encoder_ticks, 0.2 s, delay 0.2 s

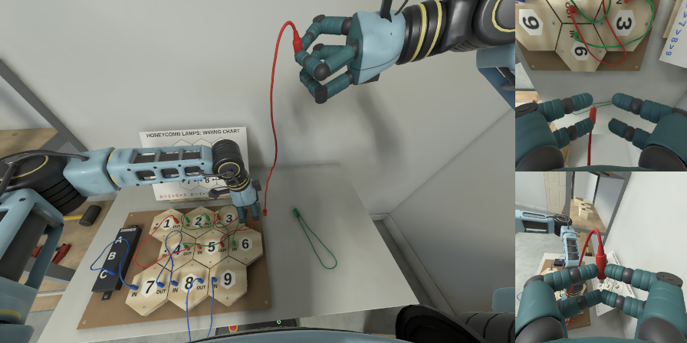R joints 94 69 -57 118 131 -51 53, 425 -87 580, 28 91 -30, 94 -19 29, 5, tips 18 -10 109, 19 11 108, -19 5 107, -19 -5 107. L joints 88 26 -97 107 -92 70 81, 406 -16 195, 0 -23 -97, 100 0 0, 20, tips 19 20 107, 19 -17 107, -19 -17 107, -19 17 106. Torso joints 772. Base. Head -5 48. Camera 133 -9 671, 67 -6 -74, -9 -100 0
3116,2828,1396,3391,3543,1467,2650,5,18,-10,109,19,11,108,-19,5,107,-19,-5,107,3049,2341,948,3261,1000,2848,2966,20,19,20,107,19,-17,107,-19,-17,107,-19,17,106,772,0,0,2048,1991,2594

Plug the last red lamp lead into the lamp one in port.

3116,2827,1396,3389,3544,1467,2649,0,18,-2,104,19,-2,98,-19,-4,99,-19,4,99,3045,2334,946,3259,994,2843,2971,24,19,20,109,19,-20,110,-19,-20,110,-19,20,109,772,0,0,2048,1992,2594
